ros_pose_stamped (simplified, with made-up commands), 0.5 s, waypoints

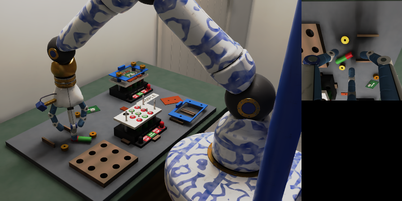R 539 145 66, -1 0 -100, 86 -50 0, 58, tips 0 -45 147, 28 16 147, -30 17 147. Base. Camera -161 666 630, 53 -70 -48, -79 -61 2
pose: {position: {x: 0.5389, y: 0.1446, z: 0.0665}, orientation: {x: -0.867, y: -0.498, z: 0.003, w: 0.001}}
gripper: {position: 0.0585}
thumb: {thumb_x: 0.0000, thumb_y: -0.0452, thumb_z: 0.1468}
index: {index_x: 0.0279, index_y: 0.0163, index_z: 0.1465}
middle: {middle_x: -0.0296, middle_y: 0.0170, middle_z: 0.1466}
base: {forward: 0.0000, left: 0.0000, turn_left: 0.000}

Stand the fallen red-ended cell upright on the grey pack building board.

pose: {position: {x: 0.5387, y: 0.1439, z: 0.0652}, orientation: {x: -0.867, y: -0.498, z: 0.002, w: 0.004}}
gripper: {position: 0.0373}
thumb: {thumb_x: 0.0000, thumb_y: -0.0305, thumb_z: 0.1453}
index: {index_x: 0.0175, index_y: 0.0101, index_z: 0.1445}
middle: {middle_x: -0.0181, middle_y: 0.0106, middle_z: 0.1447}
base: {forward: -0.0001, left: 0.0000, turn_left: 0.000}
